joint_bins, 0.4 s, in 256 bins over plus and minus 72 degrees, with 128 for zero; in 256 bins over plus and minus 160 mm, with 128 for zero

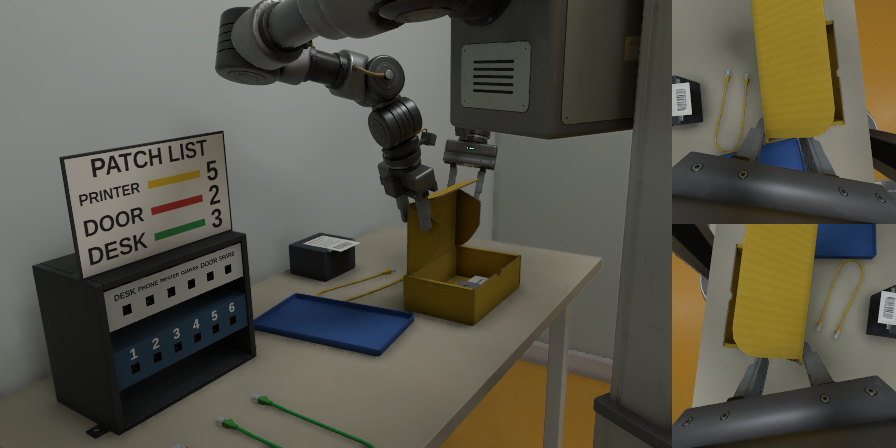R joints 89 22 -121 75 -49 25 10, 561 -161 188, -17 32 -93, 67 73 13, 45. L joints 80 16 -106 108 -56 -25 93, 461 21 189, 18 -31 -93, -98 -17 -13, 45. Torso joints 906. Base. Camera -513 625 501, 88 -39 -27, -42 -91 -4

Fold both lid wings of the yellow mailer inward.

126 137 131 142 134 115 129 104 127 123 125 133 124 116 136 105 128 128 128 128
